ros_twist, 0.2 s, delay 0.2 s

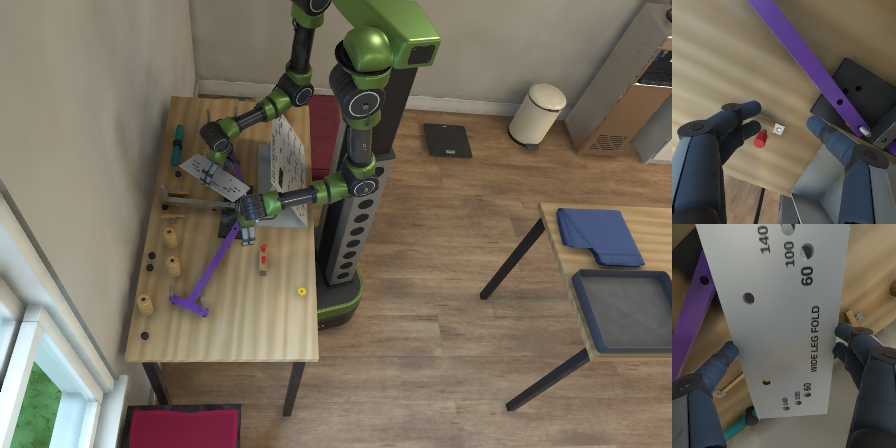R 402 -112 912, 22 9 -97, 73 64 23, 98, tips 0 -57 146, 12 59 147, -12 59 147. L 357 168 911, 6 7 -100, 6 -100 -7, 48, tips 0 33 145, 12 -32 147, -12 -32 147. Base. Camera 579 1161 2446, -29 -51 -81, -94 31 15

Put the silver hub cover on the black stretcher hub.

right_twist: {linear: {x: -0.170, y: 0.086, z: -0.006}, angular: {x: 0.13, y: 0.49, z: -1.36}}
right_gripper: {position: 0.083}
right_thumb: {thumb_x: 0.000, thumb_y: 0.000, thumb_z: 0.000}
right_index: {index_x: 0.000, index_y: 0.000, index_z: 0.000}
right_middle: {middle_x: 0.000, middle_y: 0.000, middle_z: 0.000}
left_twist: {linear: {x: -0.048, y: 0.077, z: -0.035}, angular: {x: -0.01, y: 0.10, z: 0.15}}
left_gripper: {position: 0.048}
left_thumb: {thumb_x: 0.000, thumb_y: 0.000, thumb_z: 0.000}
left_index: {index_x: 0.000, index_y: 0.000, index_z: 0.000}
left_middle: {middle_x: 0.000, middle_y: 0.000, middle_z: 0.000}
cmd_vel: {linear: {x: 0.000, y: 0.000}, angular: {z: 0.00}}
